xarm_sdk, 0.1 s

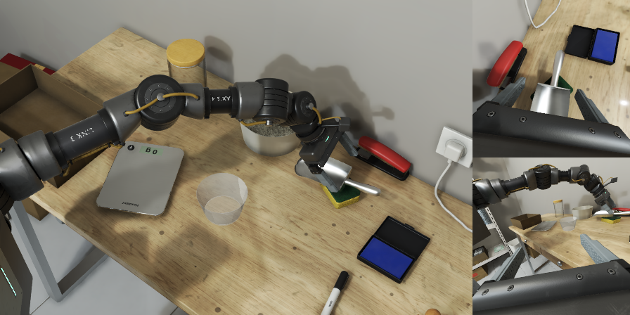R 460 -49 1006, -7 99 -7, 100 8 4, 110. L 822 392 947, 55 -22 -80, -59 -78 -19, 98. Camera 470 -540 2080, 7 66 -75, 99 -12 -1
right.set_servo_cartesian([460.1, -49.1, 1005.7, 148.8, -85.2, 125.6])
right.set_gripper_position(850)
left.set_servo_cartesian([821.5, 392.2, 947.3, -166.8, -34.3, -44.6])
left.set_gripper_position(758)

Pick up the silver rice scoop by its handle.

right.set_servo_cartesian([459.9, -49.7, 1005.7, 148.4, -85.3, 126.0])
left.set_servo_cartesian([841.7, 367.8, 959.0, -156.9, -32.1, -50.0])
left.set_gripper_position(619)
